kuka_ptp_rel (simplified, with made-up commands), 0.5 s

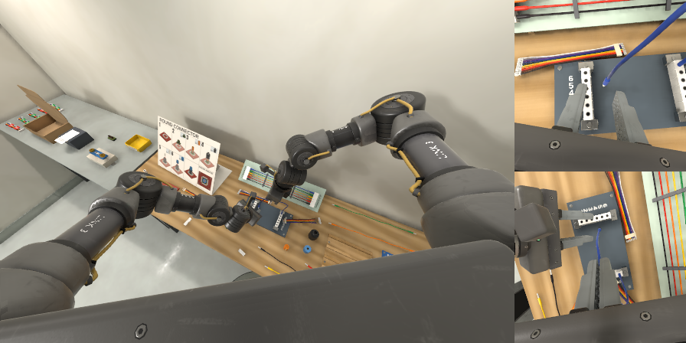R joints 83 25 -116 113 -50 -24 115, 449 -112 197, 15 23 -96, 83 -56 0, 2. L joints 60 6 -123 88 -10 -49 91, 462 -48 72, 49 -37 -79, -75 -64 -16, 33. Torso joints 922. Base. Camera 123 -11 829, 59 -8 -80, -14 -99 0

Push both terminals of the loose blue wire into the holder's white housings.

R: GRIP(0.0)
L: PTP_REL {A1 -0.98, A2 -1.67, A3 0.62, A4 -3.94, A5 0.97, A6 2.61, A7 -0.67}
L: GRIP(21.6)
